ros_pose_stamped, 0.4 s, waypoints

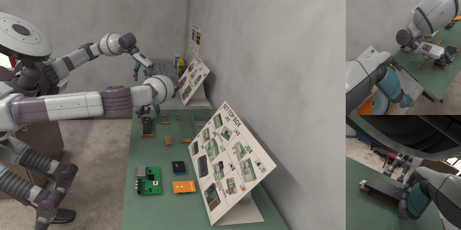R 658 167 34, -12 -16 -98, -98 -10 14, 23, tips 24 28 134, 25 87 136, 9 55 81. L 625 380 202, 0 0 -100, -97 26 0, 68, tips 21 2 153, 21 -118 154, 9 -54 92. Camera 765 -861 655, 4 87 -49, 100 -1 5
right_pose: {position: {x: 0.6584, y: 0.1666, z: 0.0340}, orientation: {x: 0.743, y: -0.661, z: 0.009, w: 0.103}}
right_gripper: {position: 0.0233}
right_thumb: {thumb_x: 0.0240, thumb_y: 0.0275, thumb_z: 0.1337}
right_index: {index_x: 0.0255, index_y: 0.0873, index_z: 0.1357}
right_middle: {middle_x: 0.0086, middle_y: 0.0550, middle_z: 0.0812}
left_pose: {position: {x: 0.6250, y: 0.3804, z: 0.2015}, orientation: {x: -0.609, y: 0.794, z: -0.002, w: 0.000}}
left_gripper: {position: 0.0680}
left_thumb: {thumb_x: 0.0210, thumb_y: 0.0022, thumb_z: 0.1531}
left_index: {index_x: 0.0210, index_y: -0.1180, index_z: 0.1542}
left_middle: {middle_x: 0.0086, middle_y: -0.0544, middle_z: 0.0924}

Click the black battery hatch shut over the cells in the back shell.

right_pose: {position: {x: 0.6536, y: 0.1603, z: 0.0332}, orientation: {x: 0.743, y: -0.661, z: 0.010, w: 0.101}}
right_gripper: {position: 0.0082}
right_thumb: {thumb_x: 0.0240, thumb_y: 0.0312, thumb_z: 0.1326}
right_index: {index_x: 0.0252, index_y: 0.0835, index_z: 0.1337}
right_middle: {middle_x: 0.0086, middle_y: 0.0550, middle_z: 0.0811}
left_pose: {position: {x: 0.6240, y: 0.3792, z: 0.2026}, orientation: {x: -0.608, y: 0.794, z: -0.002, w: 0.001}}
left_gripper: {position: 0.0679}
left_index: {index_x: 0.0211, index_y: -0.1181, index_z: 0.1542}
left_middle: {middle_x: 0.0086, middle_y: -0.0545, middle_z: 0.0919}
